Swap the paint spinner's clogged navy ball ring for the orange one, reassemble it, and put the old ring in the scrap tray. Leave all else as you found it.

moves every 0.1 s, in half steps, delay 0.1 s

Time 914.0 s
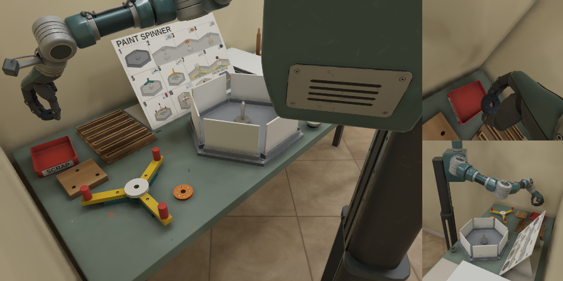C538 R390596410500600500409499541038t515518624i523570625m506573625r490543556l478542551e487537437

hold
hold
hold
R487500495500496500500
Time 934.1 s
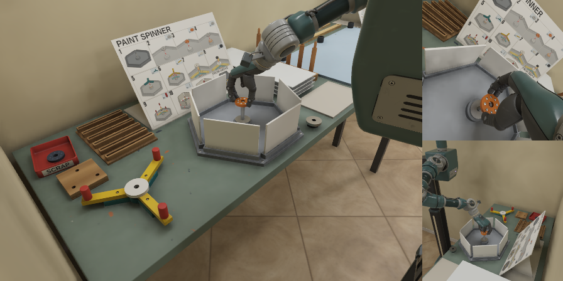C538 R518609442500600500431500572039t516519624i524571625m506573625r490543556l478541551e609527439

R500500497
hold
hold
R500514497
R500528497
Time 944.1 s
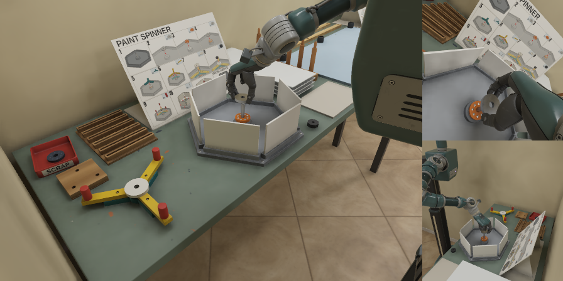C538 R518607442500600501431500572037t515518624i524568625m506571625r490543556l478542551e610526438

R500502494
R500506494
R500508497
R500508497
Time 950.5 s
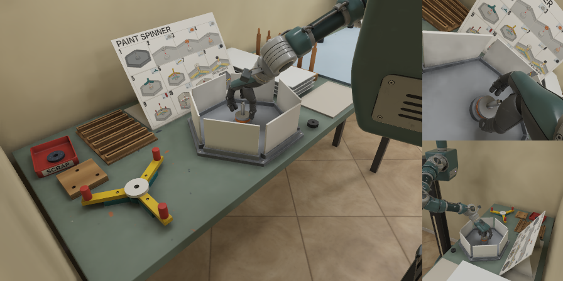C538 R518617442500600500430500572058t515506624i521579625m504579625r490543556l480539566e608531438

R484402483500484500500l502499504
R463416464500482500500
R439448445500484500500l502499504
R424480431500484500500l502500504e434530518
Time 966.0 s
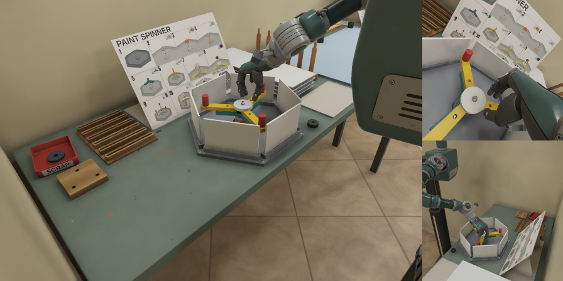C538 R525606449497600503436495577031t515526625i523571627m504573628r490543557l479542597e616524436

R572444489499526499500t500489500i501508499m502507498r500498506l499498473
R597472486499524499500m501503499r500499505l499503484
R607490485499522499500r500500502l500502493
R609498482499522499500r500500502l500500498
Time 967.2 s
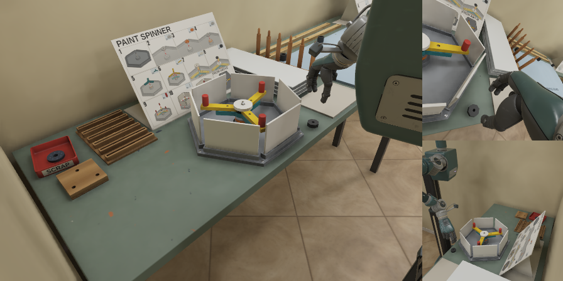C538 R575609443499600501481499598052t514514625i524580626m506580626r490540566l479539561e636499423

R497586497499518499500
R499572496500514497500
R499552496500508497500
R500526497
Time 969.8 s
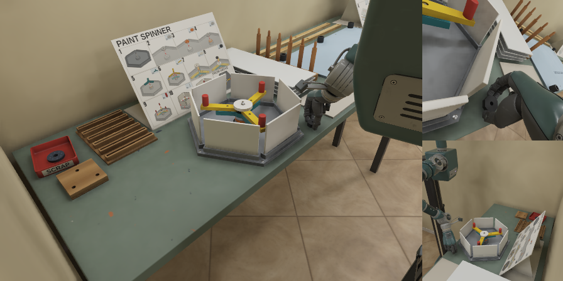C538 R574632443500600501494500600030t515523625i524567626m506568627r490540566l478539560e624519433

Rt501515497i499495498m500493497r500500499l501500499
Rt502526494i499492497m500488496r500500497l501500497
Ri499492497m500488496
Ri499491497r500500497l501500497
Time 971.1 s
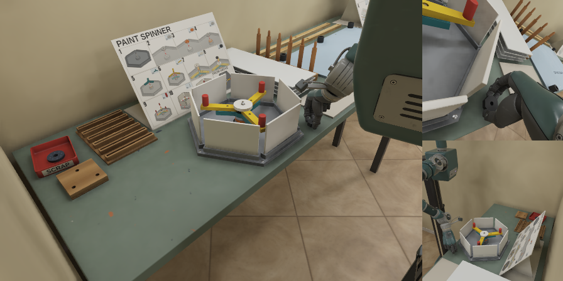C538 R574630443500600500494500600026t515525625i524564625m506567625r490541558l479540553e625518432

R500406500
R500390497r499501499
R494388497500494500500t502525492i498490497m500486495
R476398498500470500500t502528491i498488496m500485494r500501499e545432449
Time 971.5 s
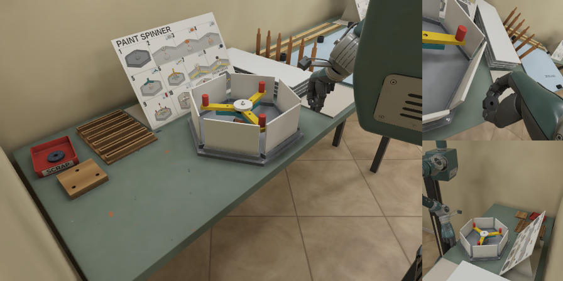C538 R574613443500600500494500600026t515524625i524564625m506567625r490542557l478541551e632506427

R452414499501444501500t503530490i498487496m500484494r500501499
R419448499501434501500
R397480499500434500500
R384498500499434501500m499483493
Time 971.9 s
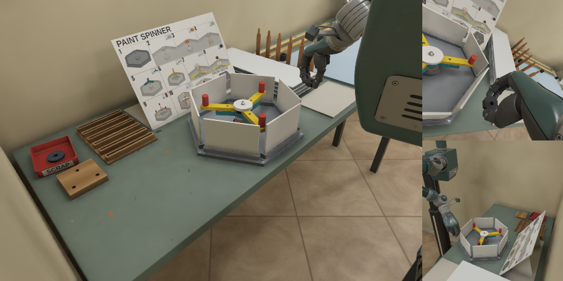C538 R566596443500600501463499593026t515525625i524564625m507567626r490543556l478541551e638495420

R381500500500434503500
R383500498501436501500
R387498497501436501500
R400498499501434501500
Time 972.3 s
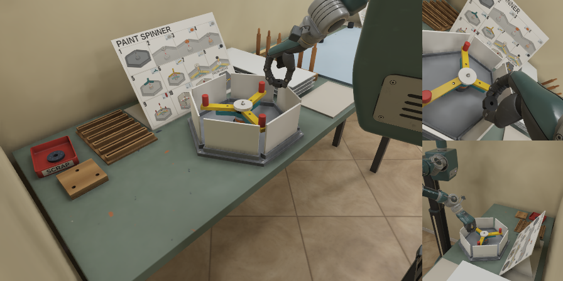C538 R544596443500600500429500571026t515525625i525564625m507567626r490543556l478541551e631505428

R412500500501432501500
R435500498503434503500
R463500496503436503500
R484502498501440501500
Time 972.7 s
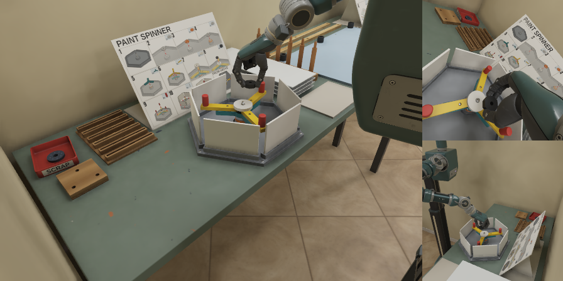C538 R523596443500600500403500525026t515525625i525564625m507567626r490543556l478541551e622516434

R490502498501438501500
R490502495501434501500
R490504495501430501500
R493504496501424501500
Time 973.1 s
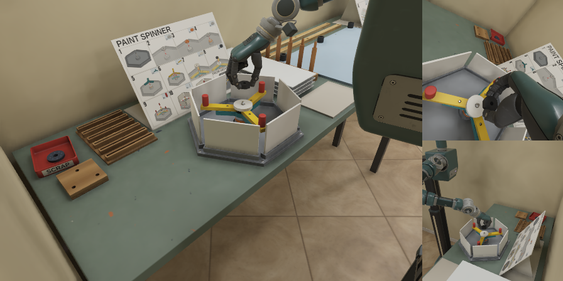C538 R520597443500600500402500481026t515525625i525564625m507567626r490543556l478541551e618520436

R494504497501410501500e443540518
R496504496501398501500
R496506496501392501500
R499508496501390499500
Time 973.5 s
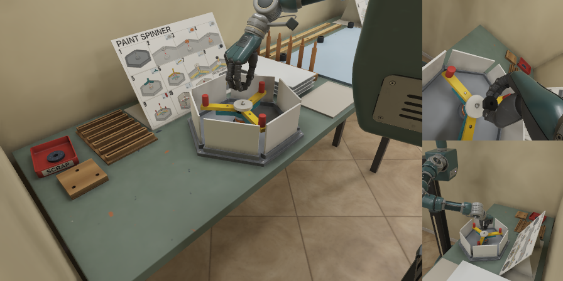C538 R518598443499600500431499428026t515525625i525564625m507567626r490543556l478541551e607529439

R500508497501388499500
R502506496501388499500e402524507
R502506496503388500500
R503506497503390500500
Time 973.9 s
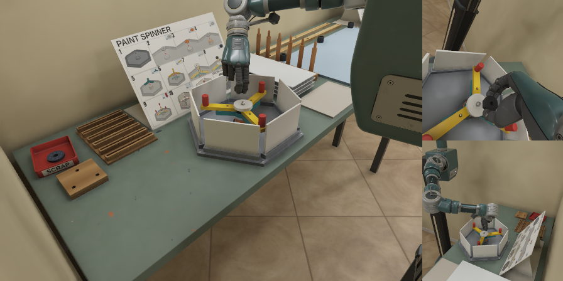C538 R518600443499600499502499400026t515525625i525564625m507567626r490543556l478541551e588537441

R503508497504390499500e428500499
R503508497504390499500t504530489m498483492e436474505
R501506499504400499500e447458508
R501506499503416500500e463460507
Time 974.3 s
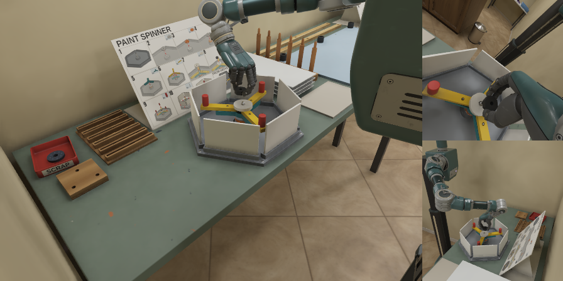C538 R518601443499600499572500430026t515525625i525564625m507567626r490543556l478541551e573536442

R503508497501440499500e476470504
R503512497500460500500e480478502
R500514497500470500500
R500512497500474500500
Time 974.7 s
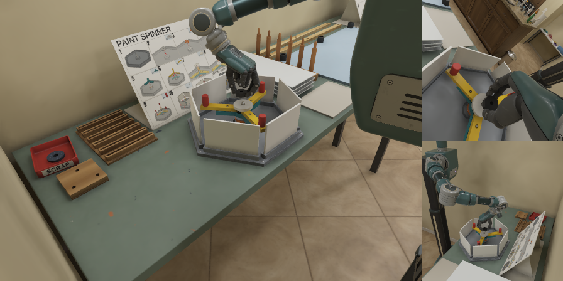C538 R518603443500600499595499470025t516525624i524564625m506566625r490543556l478541551e568529443

R502508496
hold
hold
hold
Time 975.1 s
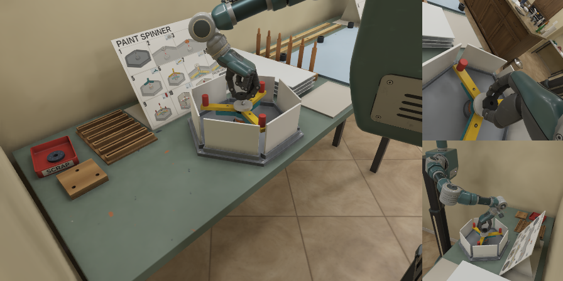C538 R518605443501600499598499481025t516525624i524564625m506566625r490543556l478541551e567529442

R500500497
R500504497t502529490
R499508496
R500508497
R500506497501498501500
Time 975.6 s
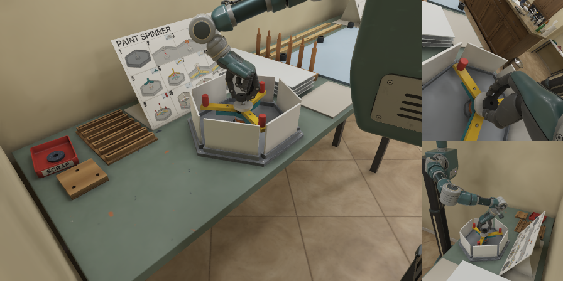C538 R518606443501600499598499481025t516525625i524564625m506566625r490543556l478541551e566529442

R502504496
R502504496
R502506496
R500498497
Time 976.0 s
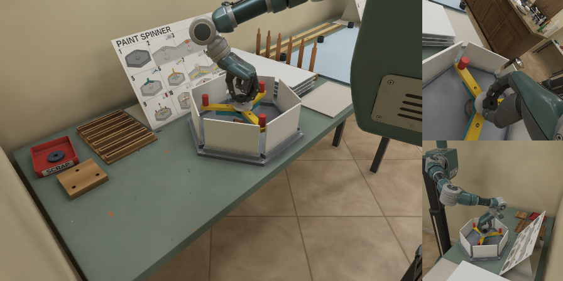C538 R518607443500600500598500482025t516525625i524564625m506566625r490543556l478541551e567530442

hold
Rt501530490
hold
hold
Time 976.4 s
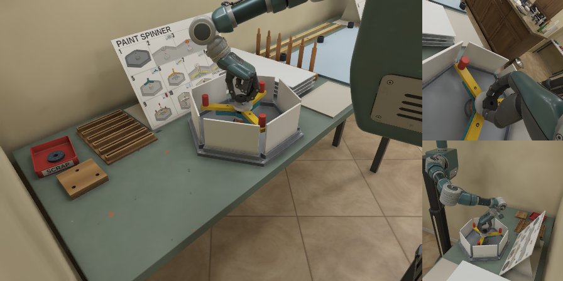C538 R518607443500600499598500482025t516525625i524564625m506566625r490543556l478541551e566530442

hold
R502500496500508500500
R500502497500518500500
R500502497500532500500
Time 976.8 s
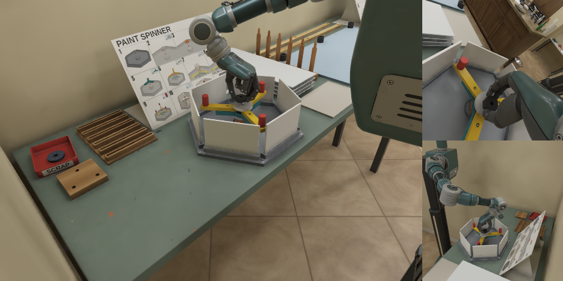C538 R518607443500600499598500478025t515525625i524564625m506566625r490543556l478541551e567530442

R499502496499546499500
R500502497499574499500
R502500496500598500500
R504500496500612500500e551502504
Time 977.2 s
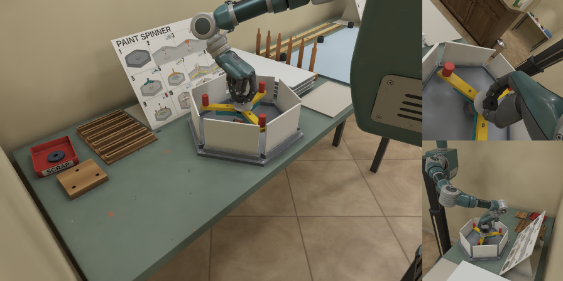C538 R518607443500600499581499441025t515525625i524564625m506566625r490543556l478541551e568531442

R506500497499616499500
R506500497499616499500
R504500499500616500500
R503500500500616500500e595482496
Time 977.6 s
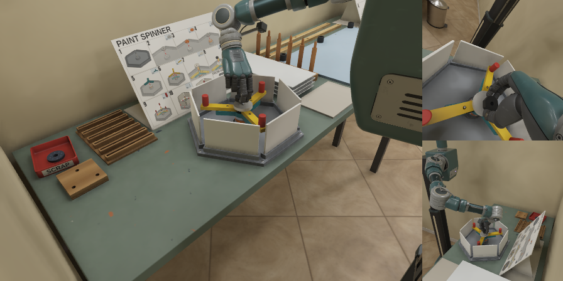C538 R518607443500600499514499401025t515525625i524564625m506566625r490543556l478541551e580532443

R501500501500616500500
R500500500499616501500
R499500499499614501500
R499498496499604501500
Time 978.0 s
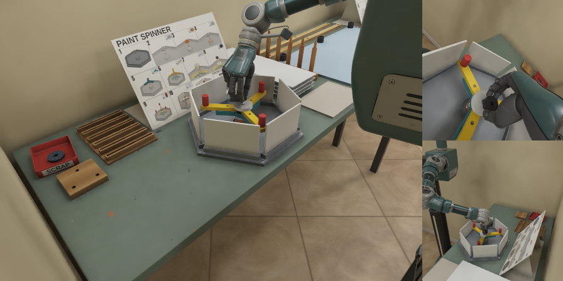C538 R518607444500600500437500422025t515525625i524564625m506566625r490543556l478541551e599528441

R499500496500592500500
R499500493500580500500
R499498493501566501500
R500498492499556501500
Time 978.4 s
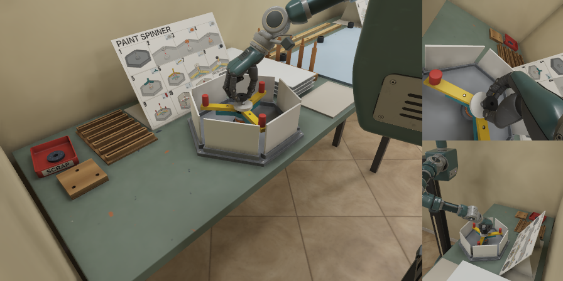C538 R518607443500600500403500474025t515525625i524564625m506566625r490543556l478541551e611523439

R500500492499552501500
R500500492500552500500
R502500493500552500500
R502500496499554499500
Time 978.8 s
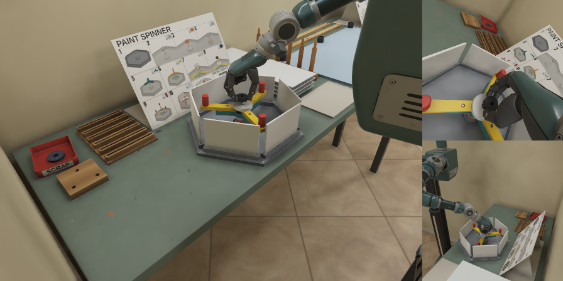C538 R518607443500600500401500511025t515525625i524564625m506566625r490543556l478541551e615521437

R501500499499556499500
R500500497500556500500
R500500497500570500500
R500500497500590500500
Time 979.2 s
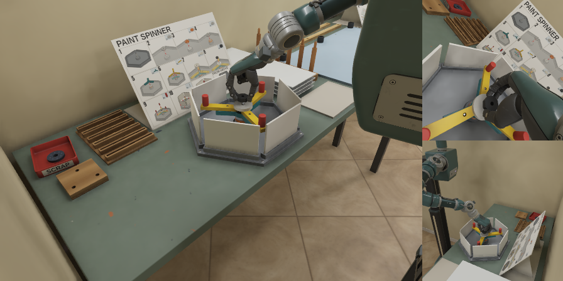C538 R519607443500600500413500549025t515525625i524564625m506566625r490543556l478541551e615522437

R499500499501606499500e444544514
R499500499500612497500
R499500499500614497500
R500502497500616497500e409560506
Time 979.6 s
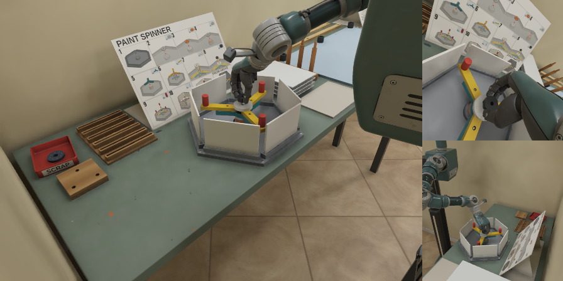C538 R518607443500600500468500595025t515525625i524564625m506566625r490543556l478541551e605531439

R500500497500616497500
R500500497499616496500
R500498497497616497500e421544489
R500498497497614497500e421502501
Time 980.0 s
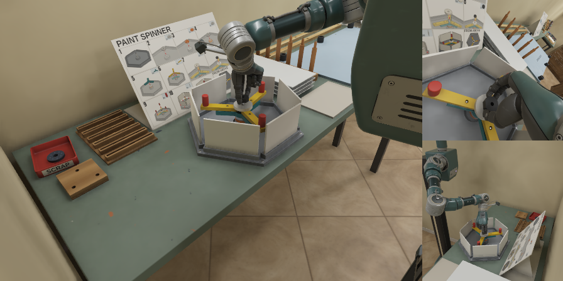C538 R518607443500600500548500588025t515525625i524563625m506566625r490543556l478541551e587543439

R499496496499590499500e437474510
R499494496500548497500
hold
hold
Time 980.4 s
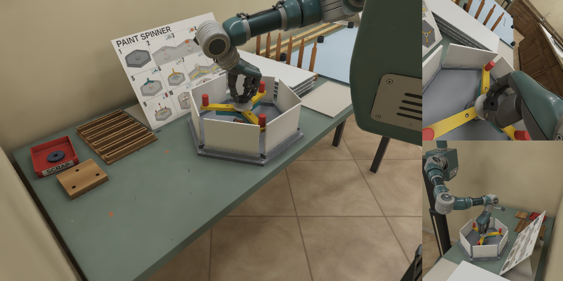C538 R519607443501600501585498553025t514525625i524563625m506567625r490543556l478541551e575542439

R502498496500500500500
Rt505530489i497489496
hold
hold
R500498497500500500500
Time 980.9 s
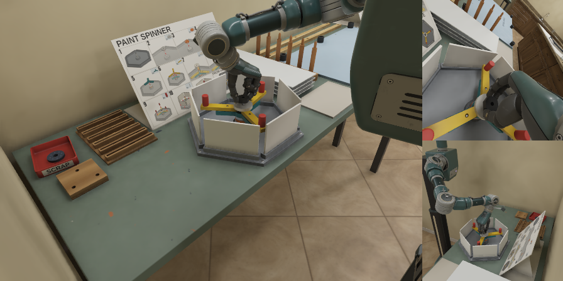C538 R519607443502600501585498553025t515525625i523563625m506566625r490543556l478541551e575542439

hold
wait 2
Rt503528491m500484494
R500496497499498501500t501514497i499494499m500492498
R499494496497494503500t500500499i500501500m499500500
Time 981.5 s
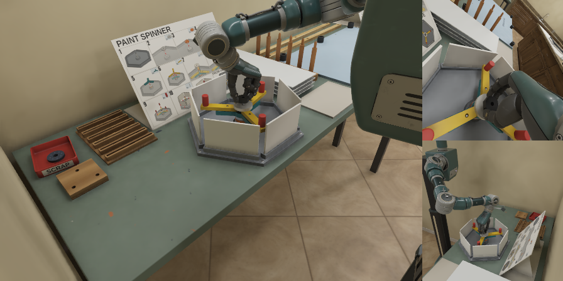C538 R519607443502600501585498553025t515525625i523564625m506567625r490543556l478541551e575542439

R499494496497486503500t500499500m500501500
R499496496499476501500t500499500i500501500m500501500
R499498496501444501500t500498500i500501499m500501499
R499498496501412501500t500497499i500502499m500502499
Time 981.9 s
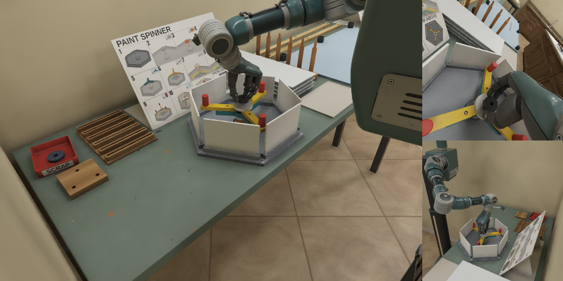C538 R518606443501600500577500564030t516523625i524567625m505569626r490543556l478541551e576541440

R502498496501394501500t500493500i500508500m501508500r500499502l501498502e563460512
R503498497501392501500t500496500i500509500m501508500r500498506l500498505
R503498497501392501500i500506500m501504500r500499505l500499504
R502498496501392501500i500501500m500499500r500499503l500500506
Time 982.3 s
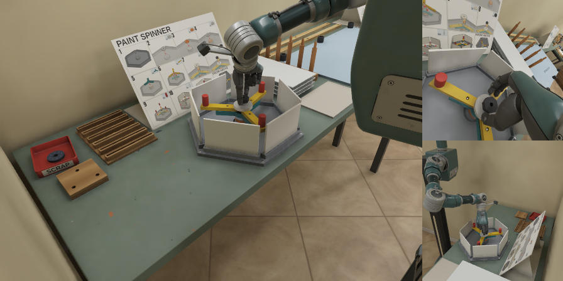C538 R518606443500600500513500599044t515518624i524575625m506577625r490541560l478539554e588535442

R502500496501392501500t500501500r500500502l501500504
R502500496500392503500r500500502l501499503
R500498497500390503500r500500502l501500501
R501498499500394503500r500500502l500500501
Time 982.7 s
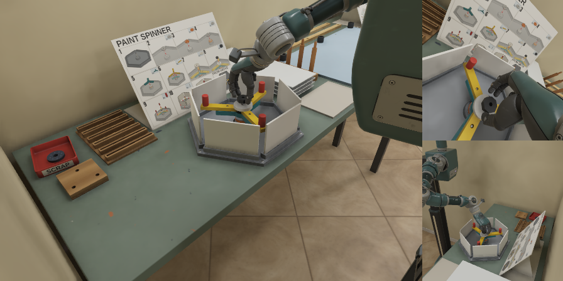C538 R518607443500600501440500580042t515518624i524575625m506575625r490541563l479539559e605526440

R501498501500414503500r500500502e536462491
R500498500500434503500r500500502
R497496500501444501500
R501500499500448500500
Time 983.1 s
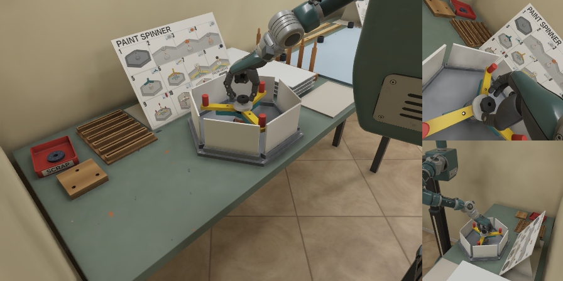C538 R518607443500600500406500533042t515518624i524575625m506575625r490541565l478539560e613519438

R501498501500450500500
R501498501501450501500
R500498497501450501500
R500500497501450501500
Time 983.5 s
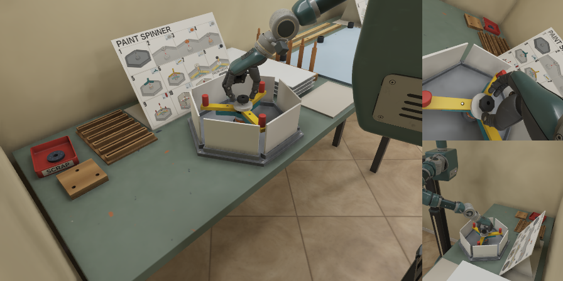C538 R519607443500600500400500498042t515518624i524575625m506575625r490541566l478539560e613518438

R499500496500444500500
R499500496500436500500
R500498494501430501500
R500498494501418501500e449514516
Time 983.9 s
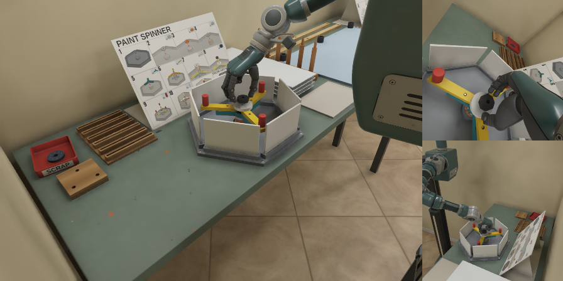C538 R518607443500600500409500458042t515518624i524575625m506575625r490541566l478539560e609519440

R500498494500404500500
R499498496500394500500
R499502496500390500500e405520516
R500500497501390501500
